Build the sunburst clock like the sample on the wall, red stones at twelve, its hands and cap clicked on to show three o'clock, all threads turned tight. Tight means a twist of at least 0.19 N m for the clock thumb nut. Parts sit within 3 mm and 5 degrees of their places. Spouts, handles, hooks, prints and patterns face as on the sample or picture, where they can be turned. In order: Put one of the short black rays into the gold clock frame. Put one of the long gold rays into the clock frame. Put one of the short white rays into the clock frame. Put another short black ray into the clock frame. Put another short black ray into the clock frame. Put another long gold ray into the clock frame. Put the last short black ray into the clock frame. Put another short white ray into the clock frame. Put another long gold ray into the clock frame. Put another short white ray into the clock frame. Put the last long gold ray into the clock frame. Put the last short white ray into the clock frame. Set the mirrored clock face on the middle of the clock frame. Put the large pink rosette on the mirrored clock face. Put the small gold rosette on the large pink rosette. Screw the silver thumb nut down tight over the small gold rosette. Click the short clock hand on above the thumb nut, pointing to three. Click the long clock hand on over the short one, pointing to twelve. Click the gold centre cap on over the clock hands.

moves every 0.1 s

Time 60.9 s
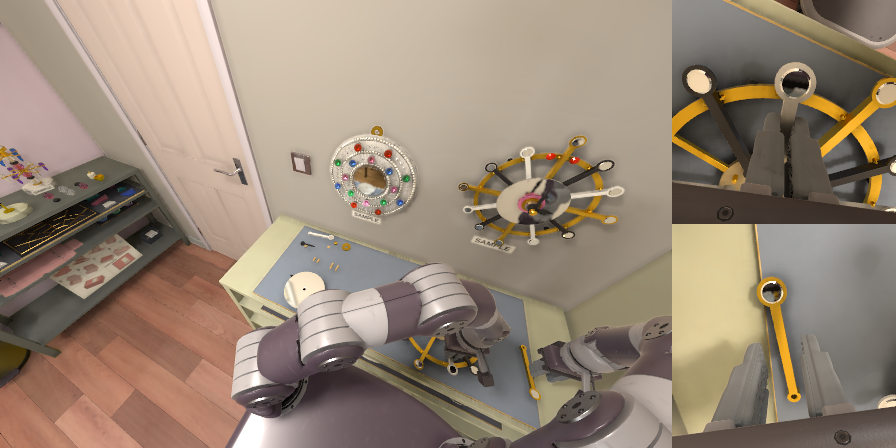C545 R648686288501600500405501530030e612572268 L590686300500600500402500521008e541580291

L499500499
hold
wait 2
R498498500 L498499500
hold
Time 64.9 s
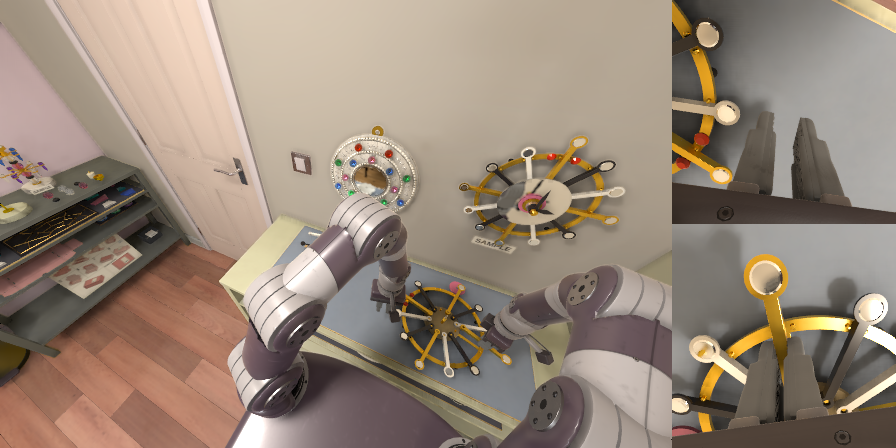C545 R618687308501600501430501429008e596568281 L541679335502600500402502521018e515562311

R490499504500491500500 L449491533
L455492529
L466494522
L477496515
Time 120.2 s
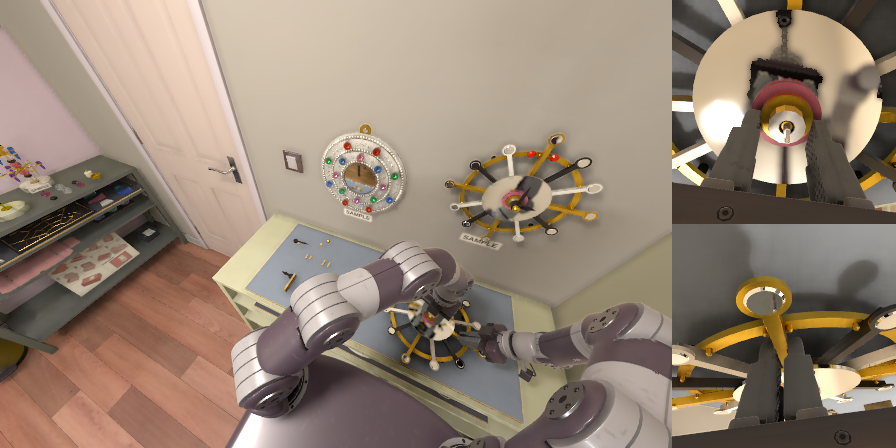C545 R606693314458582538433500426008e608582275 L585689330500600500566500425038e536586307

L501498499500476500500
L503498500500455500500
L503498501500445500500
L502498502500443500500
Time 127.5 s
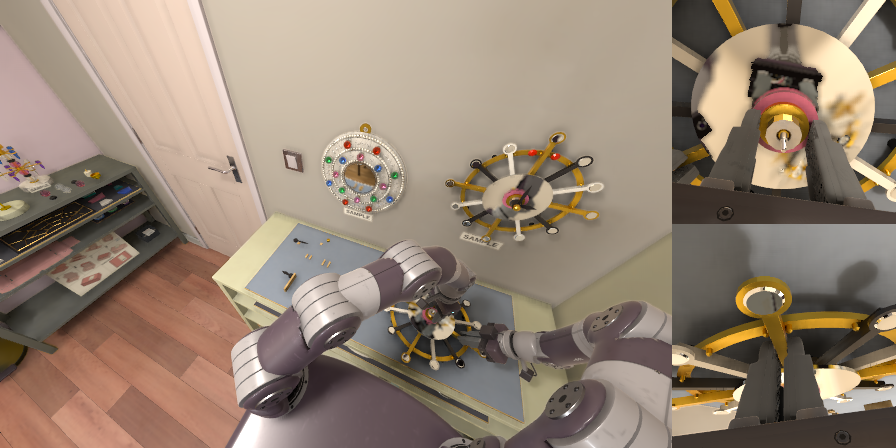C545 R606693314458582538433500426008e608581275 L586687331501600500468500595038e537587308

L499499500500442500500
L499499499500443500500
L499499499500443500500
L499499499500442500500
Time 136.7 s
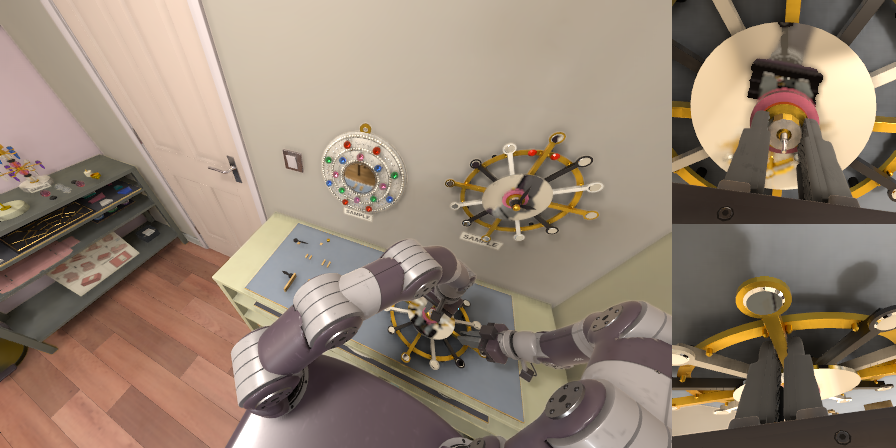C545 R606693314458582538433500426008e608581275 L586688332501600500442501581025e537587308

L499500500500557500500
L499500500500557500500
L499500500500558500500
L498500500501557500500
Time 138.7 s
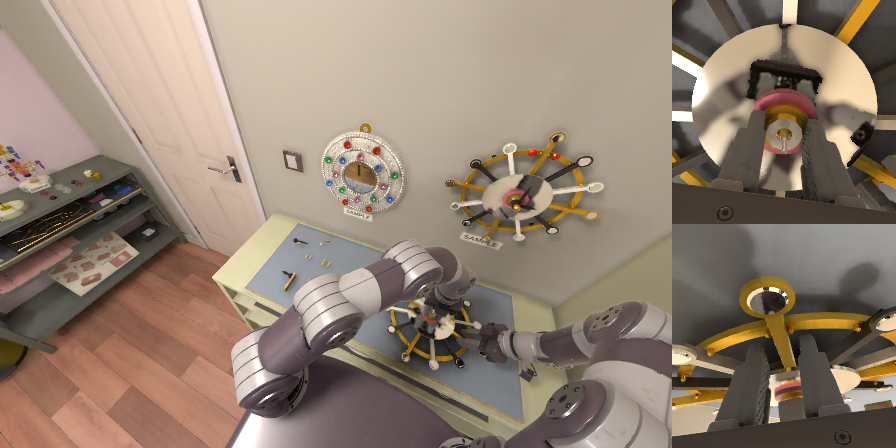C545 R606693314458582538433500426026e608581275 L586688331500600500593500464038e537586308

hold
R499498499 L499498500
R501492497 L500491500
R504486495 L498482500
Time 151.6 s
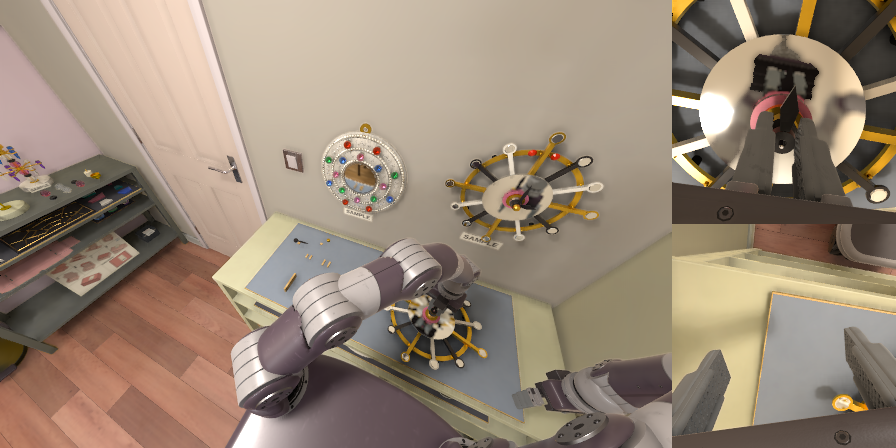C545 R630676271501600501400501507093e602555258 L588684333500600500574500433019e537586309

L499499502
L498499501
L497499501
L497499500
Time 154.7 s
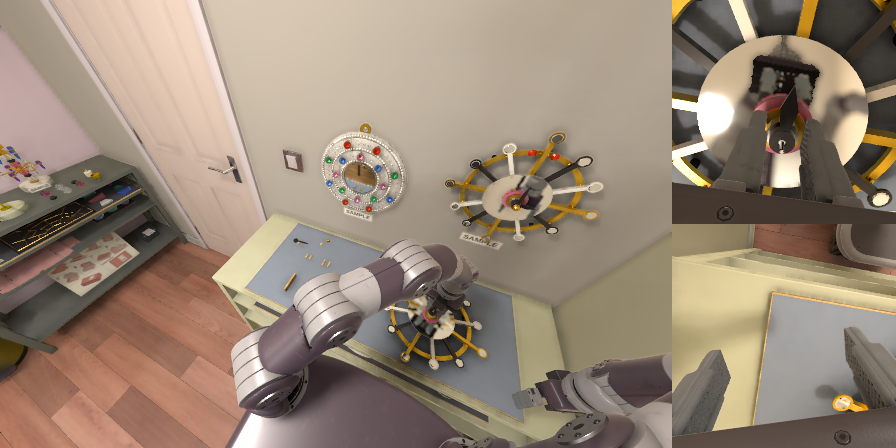C545 R630676271501600501400501507093e602555258 L588685333500600500574500433029e537587309

hold
L498499499
L498491499
L497482501500499500500
L486479509501494500500
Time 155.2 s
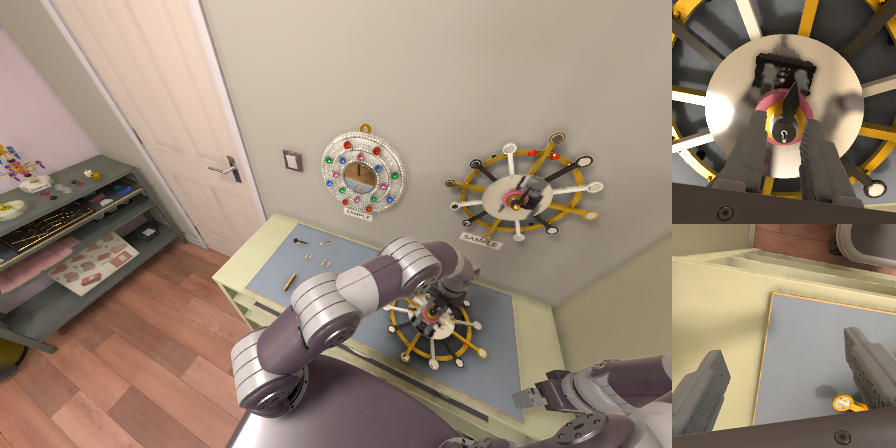C545 R630676271501600501400501507093e602555258 L587680334500600500576500434029e536584309

L472482519501489500500
L459491529500483500500
L449499535500479500505
L445503538500477500500
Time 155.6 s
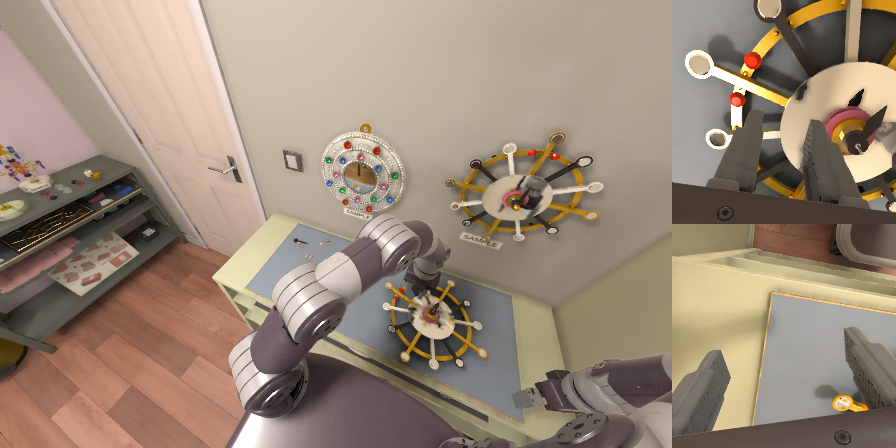C545 R630676271501600501400501507093e602555258 L569677347501600501590499457034e527576314

L445504538501477500500
L446505538501478500500
L446505538501477501500
L445505538501477501500
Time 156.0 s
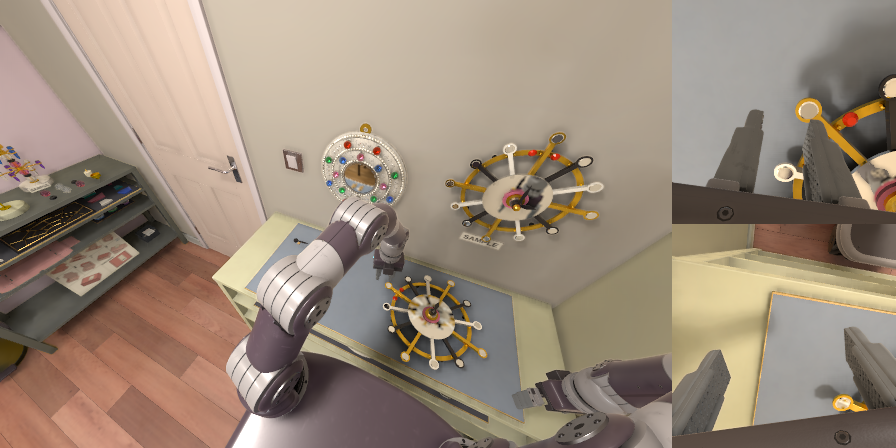C545 R630676270501600501400501507093e602555258 L546680364501600501599499490034e515574324

L445504538501477500500
L445504538501477500500
L445505538501477501500
L445505539501477501500
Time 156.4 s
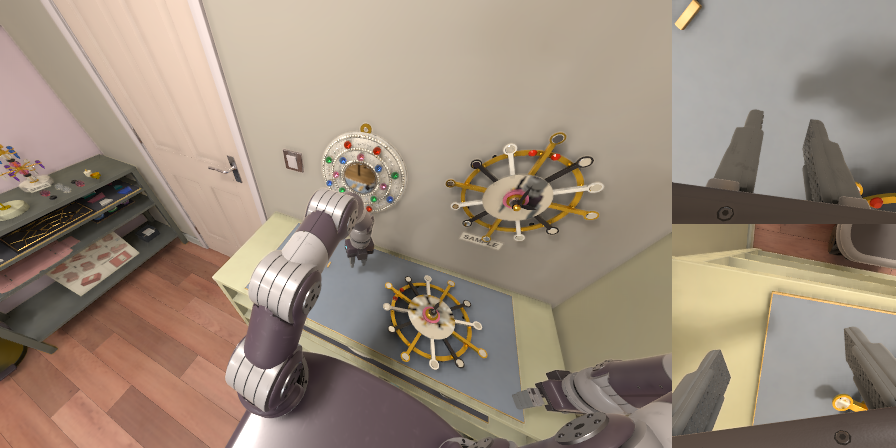C545 R630676270501600501400501507093e602555258 L523682381501600502597499524034e503575334

L445505539501477500500
L446505539501478500500
L445505539501478500500
L445504538501477500500
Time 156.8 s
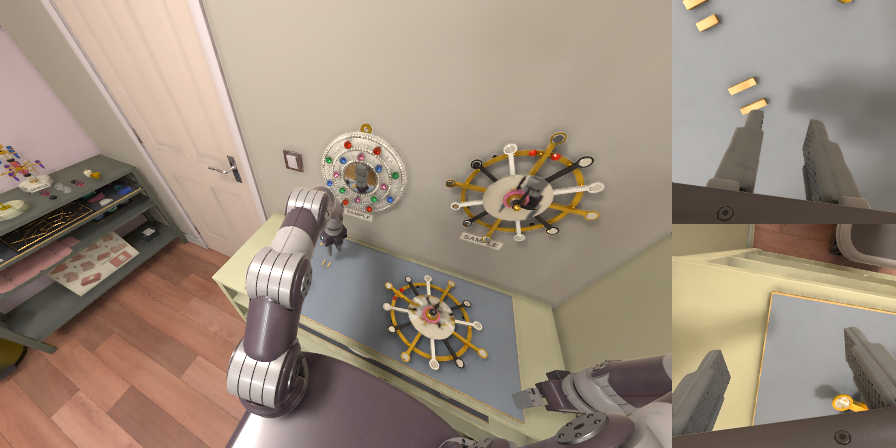C545 R630676270501600501400501507093e603555257 L500684398501600502584498554034e490581343

L446504538501477500500
L450505535502479500500
L456504531502481500500
L466503524501485500500
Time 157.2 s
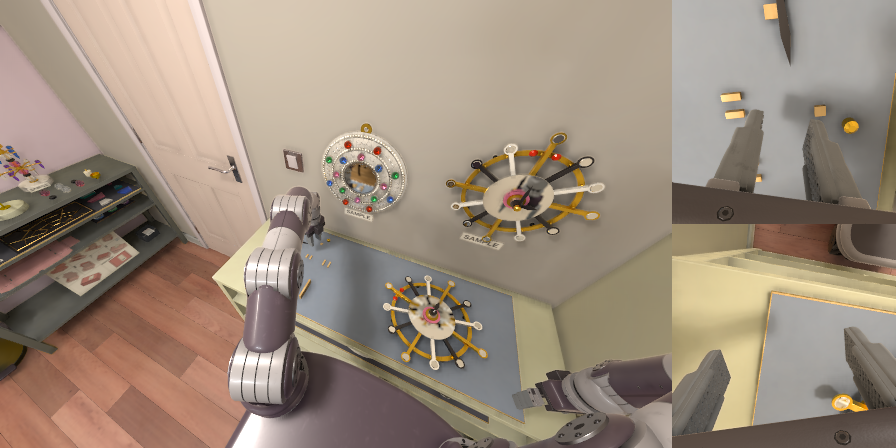C545 R630676270501600501400501507093e603555257 L480686412501600504564497577034e478591350

L477502516501490500500
L488500508501495501500
hold
hold
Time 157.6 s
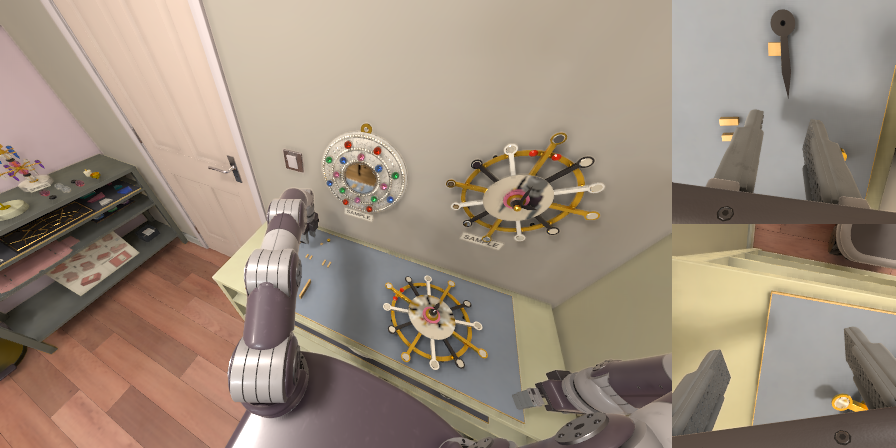C545 R630676270501600501400501507093e603555257 L476686415500600504559497581034e475595352

L500499499
hold
hold
B500504500
B500517500
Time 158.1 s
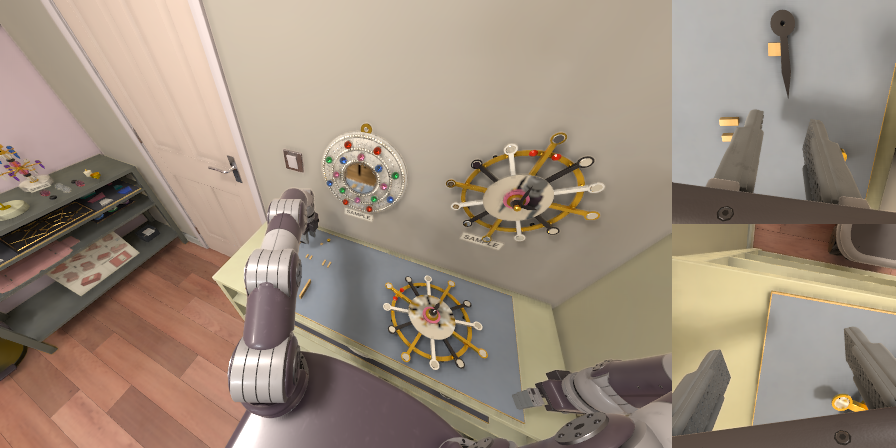C545 R630676270501600501400501507093e602555258 L476686415500600504559497581034e474595353

B500532500
B500541500
B501540500
B501530500
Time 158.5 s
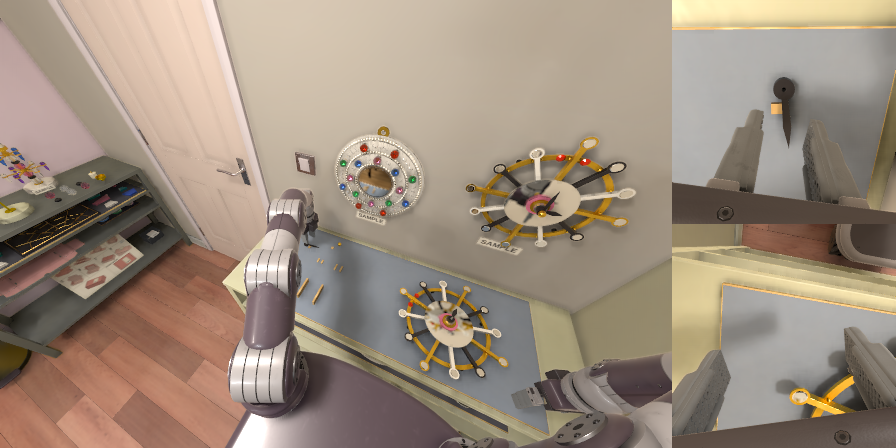C545 R630676270501600501400501507093e604555257 L476687415500600504559497581034e476595352

B500513500
hold
hold
hold
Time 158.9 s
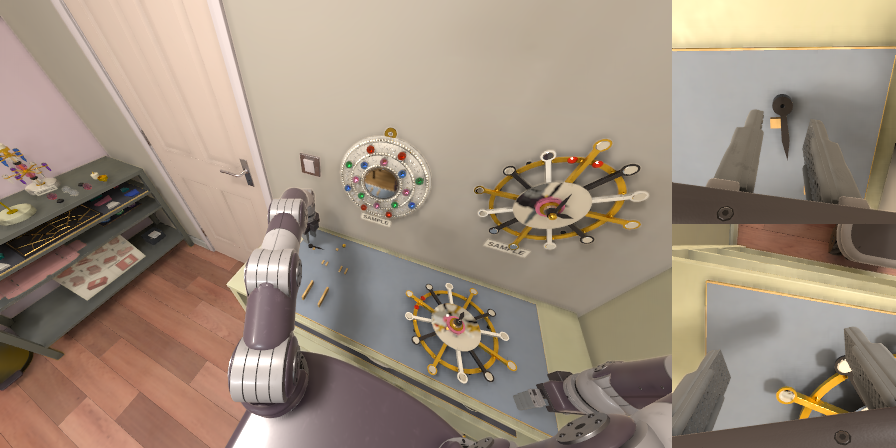C545 R630677270500600501400500507093e602556258 L476686415500600504559497581034e474595353

hold
hold
hold
hold
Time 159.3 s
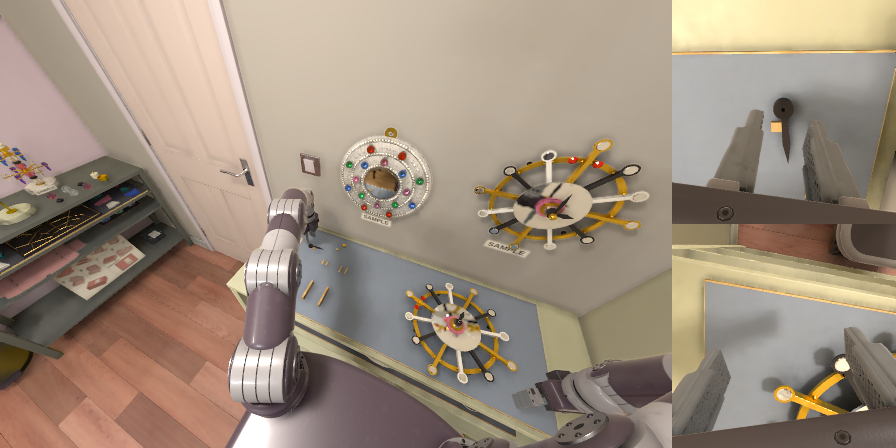C545 R630676270501600501400501507093e603555257 L476686415500600504559497581034e475595352

hold
hold
L499503500500496500500
L498506500500491499500
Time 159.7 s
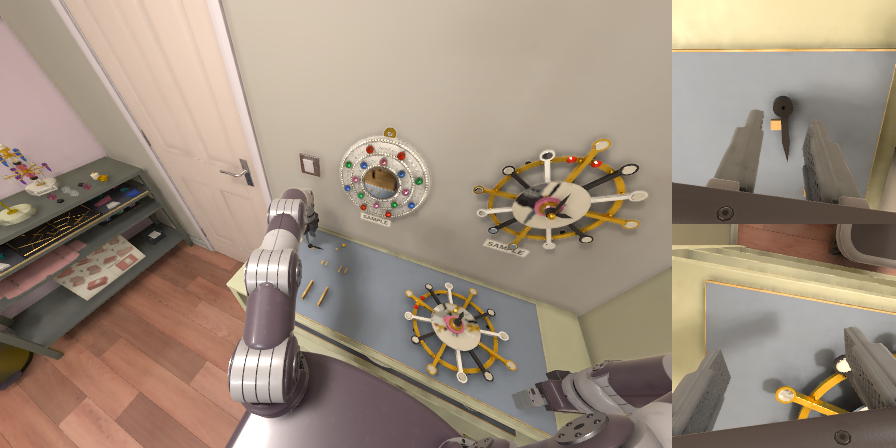C545 R630676270501600501400501507093e603555257 L476687416500600504557497582034e475596353

L499508500500489499500
L499508499500489500500
L499510499500489500500
L499511500500489499500
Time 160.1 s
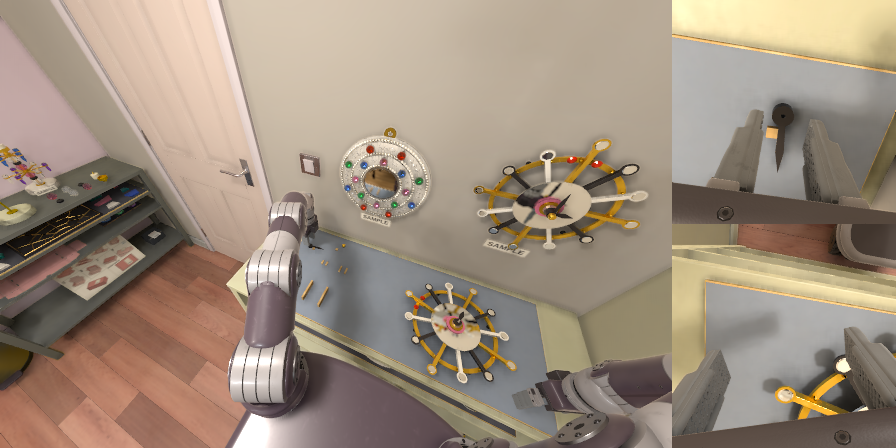C545 R630676270501600501400501507093e603555257 L475691416500600504542497591034e474599353

L499511500500493499500
L499510499501497500500
L499510499
L500508499
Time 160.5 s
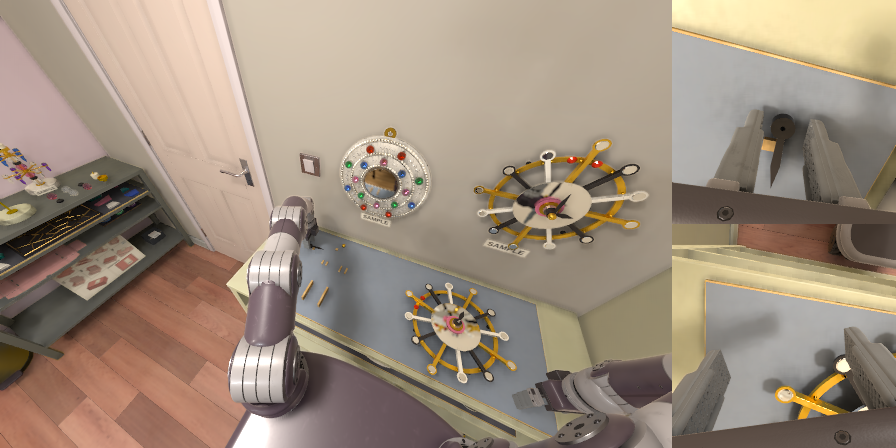C545 R630676270501600501400501507093e603555257 L475696416500600504536496593034e474603354

L500507499500500500500
L500506499
hold
L500500499
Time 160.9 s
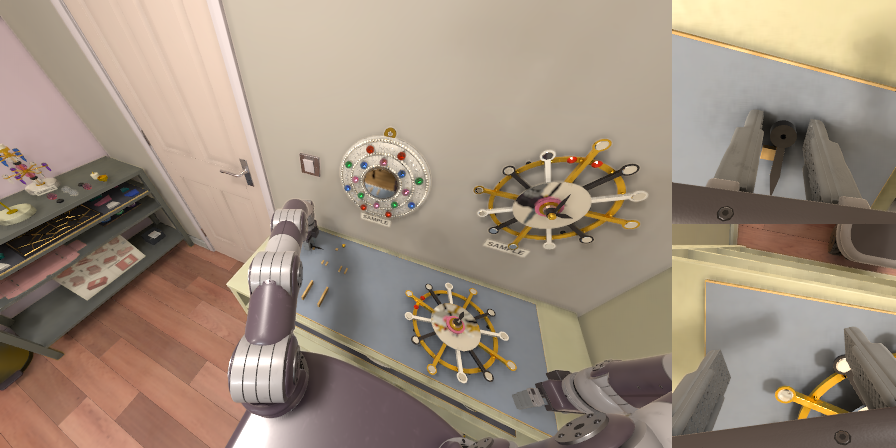C545 R630676270501600501400501507093e603555257 L475699416500600504536496593034e474605354

L500499499500500500466
hold
hold
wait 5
L500499498
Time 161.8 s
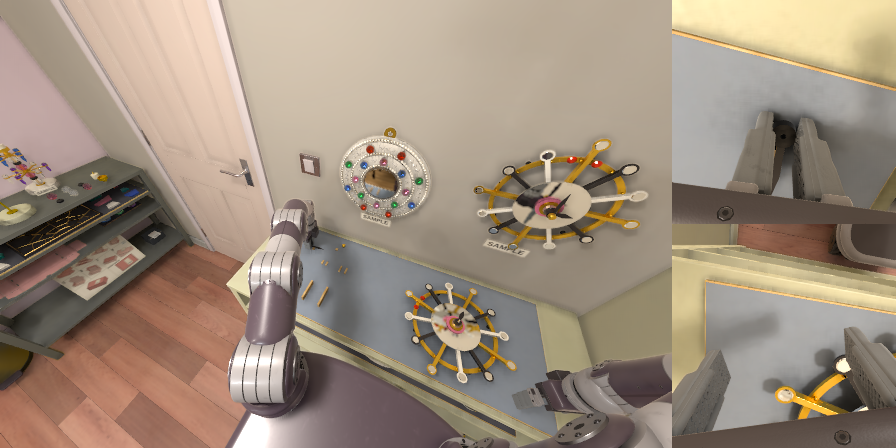C545 R630676270501600501400501507093e603555257 L475699416500600504536496593019e474605354

hold
hold
hold
L500490499
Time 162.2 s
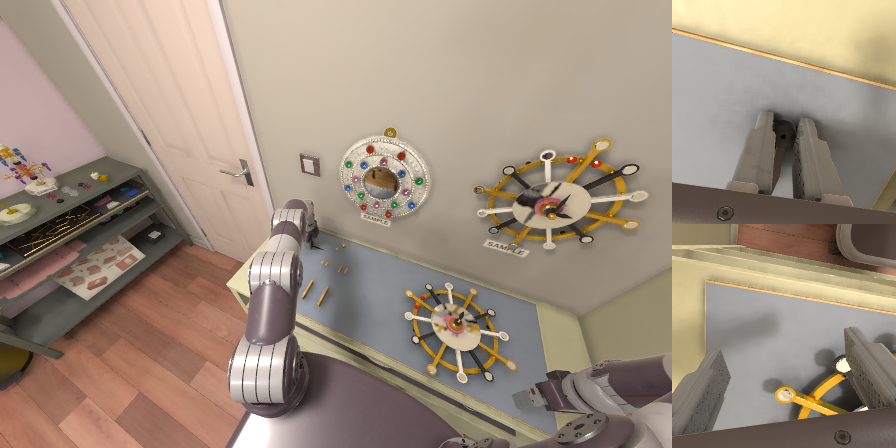C545 R630676270501600501400501507093e603555257 L475698415500600504536496593019e474605354

L502482497500498500500
L514479489500490500500
L528481478499480499500
L540485468499471499500
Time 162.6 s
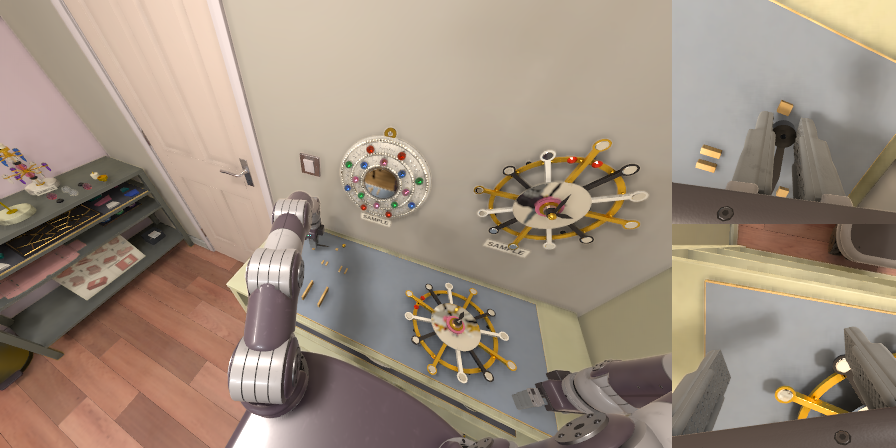C545 R630676270501600501400501507093e603555257 L484690409500600504515496599019e478595351

L548489463499466499500
L551491460498463499500
L552492460498463499500
L552493460498462499500
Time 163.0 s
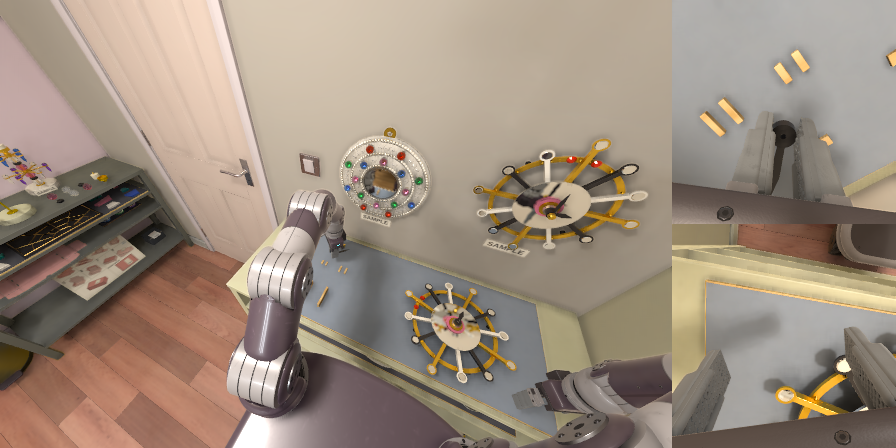C545 R630676270501600501400501507093e603555257 L506687393499600503462497592019e490583344

L552492459499462499500
L552492460499463499500
L552492459498463499500
L551492460499462499500
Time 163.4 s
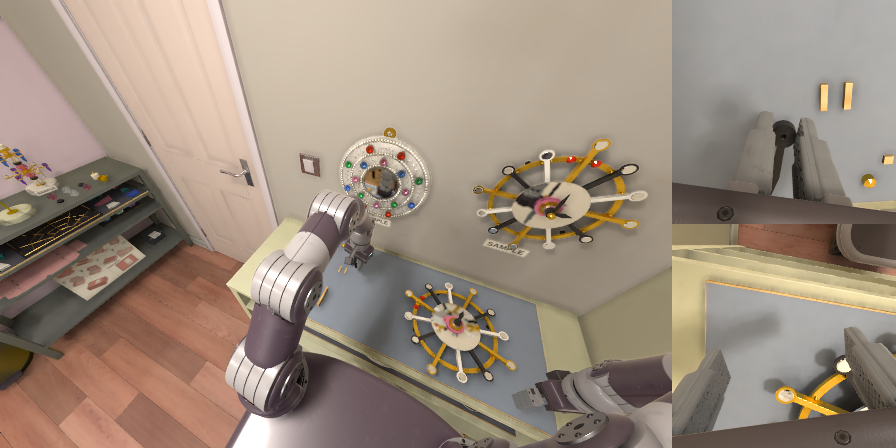C545 R630676270501600501400501507093e602555258 L528684376498600501418498558019e503577334

L551492461499462499500
L551492460499463499500
L552492460499463499500
L552492460499462499500
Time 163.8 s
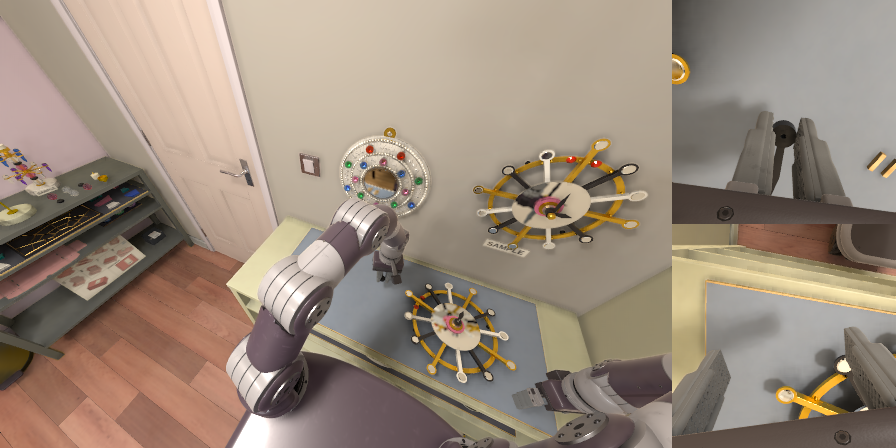C545 R630676270501600501400501507093e602555258 L550681359498600500400498506019e515574324

L551492461499462499500
L552492460499462500500
L550492461499463500500
L547493464499466500500
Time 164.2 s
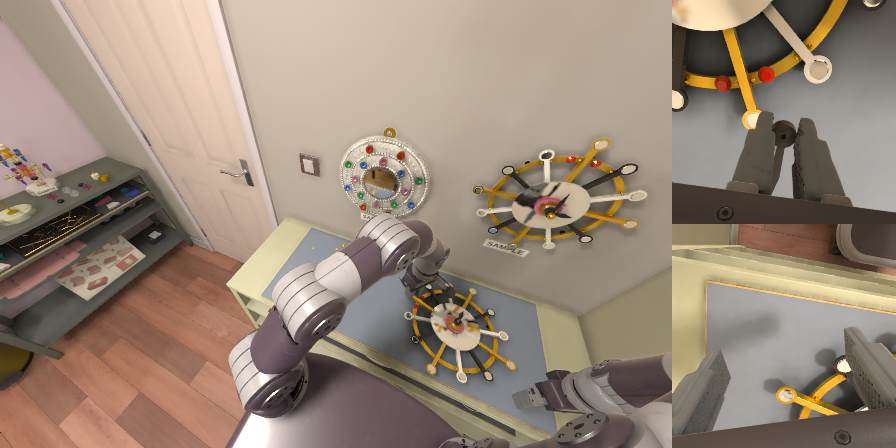C545 R630676271501600501400501507093e602555258 L572677342498600498412498452019e526576315

L541494468499470500500
L531495475499477499500
L521496483499484499500
L510497491500492500500
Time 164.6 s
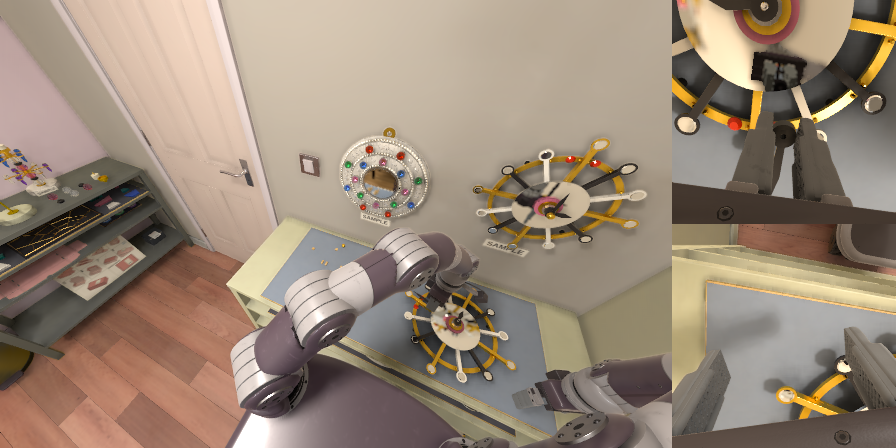C545 R630676271501600501400501507093e602555258 L584676333499600497431497428019e533579309

L503499497500497500500
hold
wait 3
L498499500
hold
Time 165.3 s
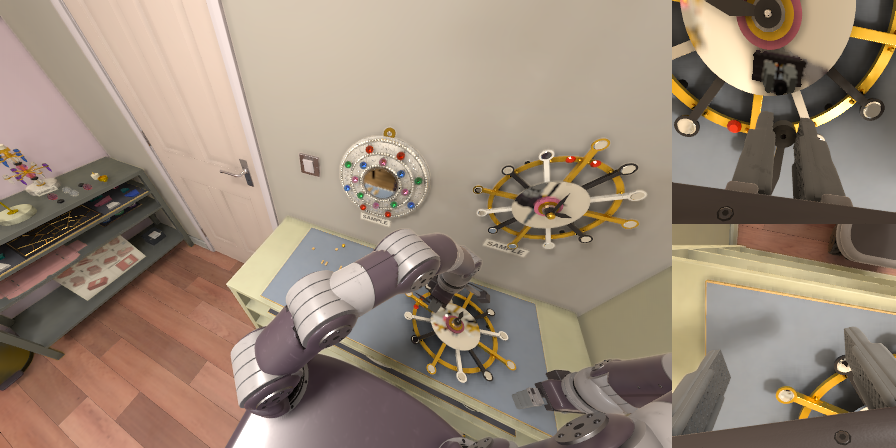C545 R630676271501600501400501507093e602555258 L585676332499600497432497427019e534580308

L498499500
hold
hold
B500499500
B500491500
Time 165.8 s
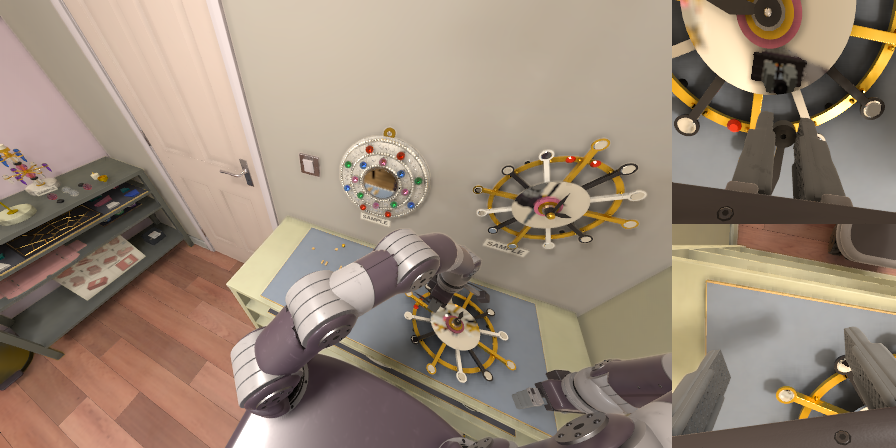C545 R630676270501600501400501507093e602555258 L585676332499600497432497427019e534580308

B500476500
B500463501
B500457501
B499461500
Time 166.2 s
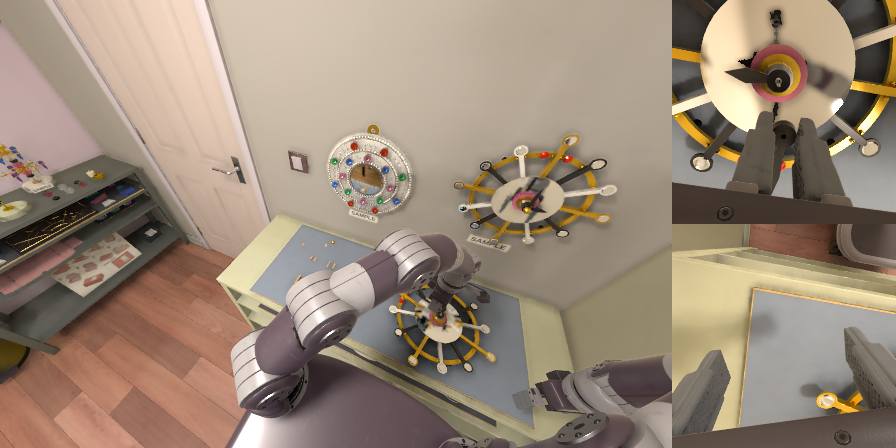C545 R630677271501600501400501507093e599555259 L584676333499600497432497427019e531580310

B499473500
B500489500
hold
hold
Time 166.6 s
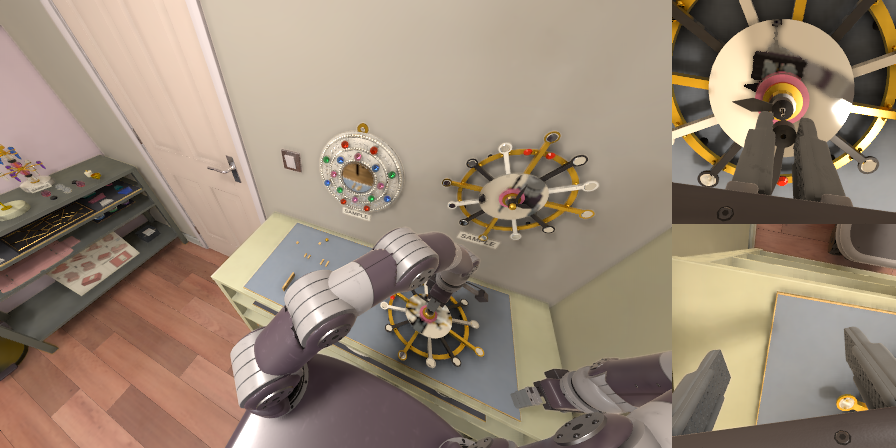C545 R630676271501600501400501507093e603555257 L584675333499600496432497427019e534579308

hold
hold
hold
hold
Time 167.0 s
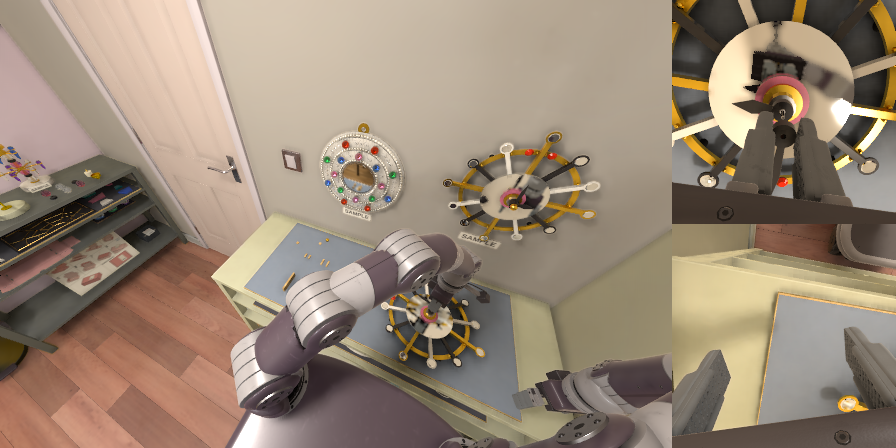C545 R630676271501600501400500507093e602555258 L584676333499600497432497427019e533580309

hold
hold
hold
L501503498500499500500
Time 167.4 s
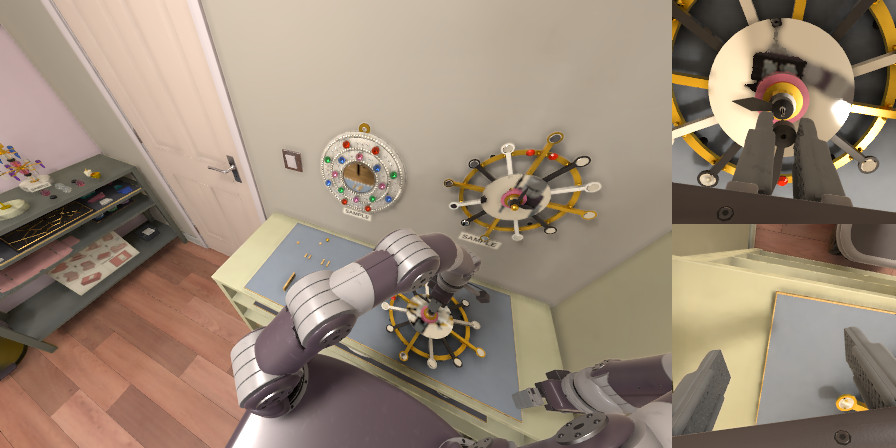C545 R630676271501600501400501507093e602555258 L585676333499600497432497427019e534580308

L503507496
L502508497
L500506499
L498504500
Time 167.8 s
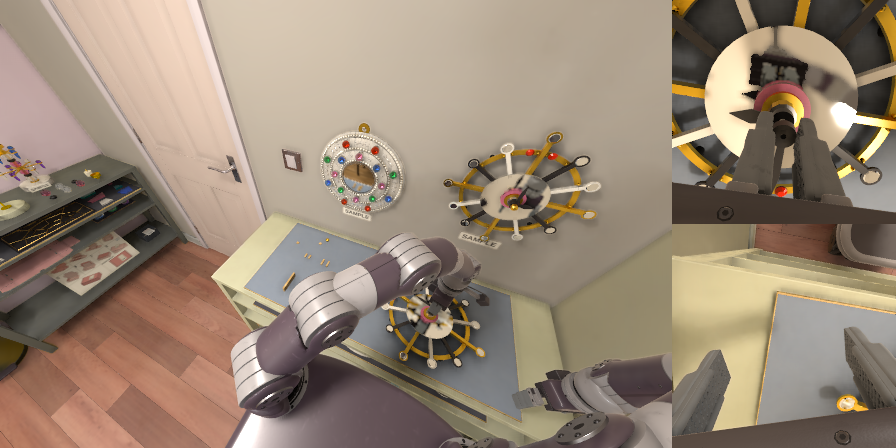C545 R630676271501600501400501507093e602555258 L586679332499600497432497426019e535582308

L498503500
L499502499
L499501499
L499504499
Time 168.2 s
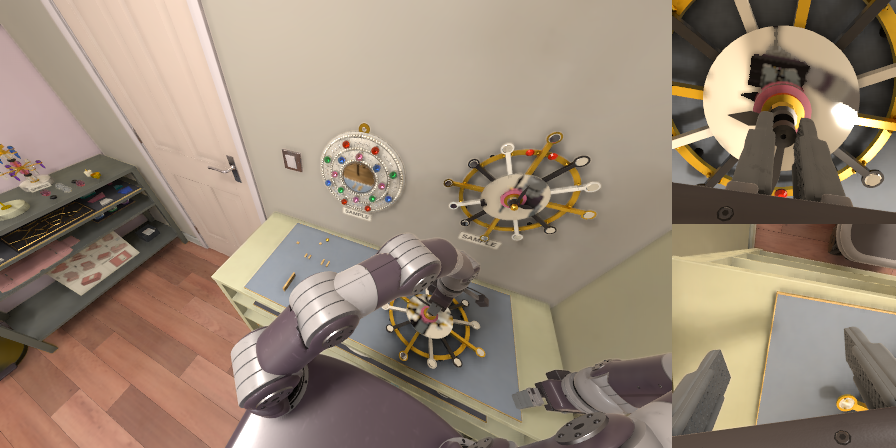C545 R630676271501600501400501507093e602555258 L586680332499600497432497426019e535583309

L498505500
L498504500
hold
hold
hold
